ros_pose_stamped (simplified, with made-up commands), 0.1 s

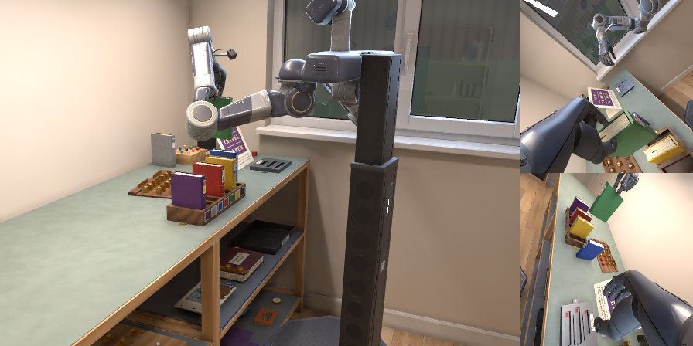R 385 -296 264, 14 0 -99, 46 88 7, 42, tips 15 18 124, 21 75 125, 4 75 125, -12 76 122, -28 78 109. L 416 167 375, 13 -6 -99, -18 98 -8, 14, tips 16 -27 124, 15 -67 126, 7 -45 63, -10 -43 56, -22 -41 51. Base. Camera -615 1542 590, 50 -82 -28, -85 -53 2
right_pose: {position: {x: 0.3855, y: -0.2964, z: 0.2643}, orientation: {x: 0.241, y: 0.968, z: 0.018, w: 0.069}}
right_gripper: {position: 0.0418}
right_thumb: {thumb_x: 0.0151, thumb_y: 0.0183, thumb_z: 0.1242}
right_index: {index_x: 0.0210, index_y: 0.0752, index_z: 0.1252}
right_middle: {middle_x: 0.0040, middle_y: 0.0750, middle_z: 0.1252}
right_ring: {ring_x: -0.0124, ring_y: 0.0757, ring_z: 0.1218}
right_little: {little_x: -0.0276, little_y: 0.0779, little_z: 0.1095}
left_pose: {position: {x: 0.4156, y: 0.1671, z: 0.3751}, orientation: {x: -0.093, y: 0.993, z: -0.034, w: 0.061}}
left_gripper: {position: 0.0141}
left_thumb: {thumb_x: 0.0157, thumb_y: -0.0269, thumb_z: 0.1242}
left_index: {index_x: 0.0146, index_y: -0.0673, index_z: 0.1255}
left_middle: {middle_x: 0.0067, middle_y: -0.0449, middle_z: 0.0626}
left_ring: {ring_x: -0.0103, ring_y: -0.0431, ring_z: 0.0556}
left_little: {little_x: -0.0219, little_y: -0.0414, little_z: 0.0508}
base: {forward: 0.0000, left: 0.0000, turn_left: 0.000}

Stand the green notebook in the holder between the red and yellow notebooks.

right_pose: {position: {x: 0.3853, y: -0.2962, z: 0.2644}, orientation: {x: 0.241, y: 0.968, z: 0.017, w: 0.070}}
right_gripper: {position: 0.0423}
right_thumb: {thumb_x: 0.0152, thumb_y: 0.0178, thumb_z: 0.1243}
right_index: {index_x: 0.0210, index_y: 0.0753, index_z: 0.1252}
right_middle: {middle_x: 0.0041, middle_y: 0.0749, middle_z: 0.1252}
right_ring: {ring_x: -0.0125, ring_y: 0.0755, ring_z: 0.1217}
right_little: {little_x: -0.0275, little_y: 0.0776, little_z: 0.1096}
left_pose: {position: {x: 0.4014, y: 0.2089, z: 0.3507}, orientation: {x: -0.094, y: 0.993, z: -0.042, w: 0.051}}
left_gripper: {position: 0.0000}
left_thumb: {thumb_x: 0.0180, thumb_y: -0.0580, thumb_z: 0.1121}
left_index: {index_x: 0.0206, index_y: -0.0351, index_z: 0.1125}
left_middle: {middle_x: 0.0067, middle_y: -0.0449, middle_z: 0.0625}
left_ring: {ring_x: -0.0105, ring_y: -0.0434, ring_z: 0.0554}
left_little: {little_x: -0.0214, little_y: -0.0414, little_z: 0.0508}
base: {forward: 0.0000, left: 0.0001, turn_left: 0.000}
